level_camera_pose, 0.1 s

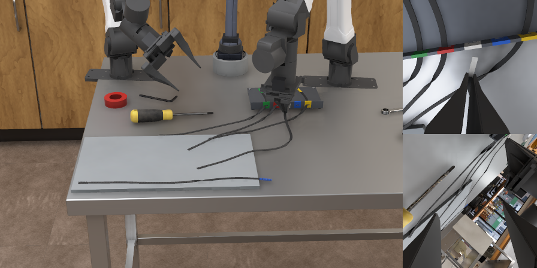R -43 673 1514, 70 47 -53, 69 -63 35, 75. L 198 735 1458, 0 100 -1, 94 0 -34, 6. Camera 754, 0 48 88, 100 1 0
R489668628570547447569437535075 L550684615500600499594500466006

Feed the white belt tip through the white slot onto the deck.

L550684616500600499594500466004
